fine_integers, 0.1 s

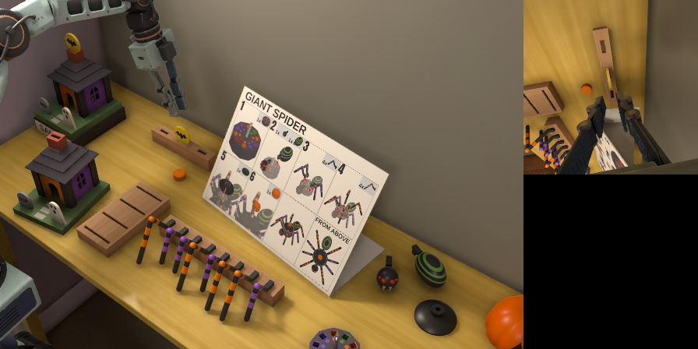R 669 14 156, 0 -33 -94, 100 1 0, 22. Base. Camera -306 -869 1131, 61 40 -68, 55 -84 0
66917,1374,15568,20240,20533,-3452,2211,0,0,0

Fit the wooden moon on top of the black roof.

67194,1316,13068,21134,19607,-3504,2209,4,-7,2
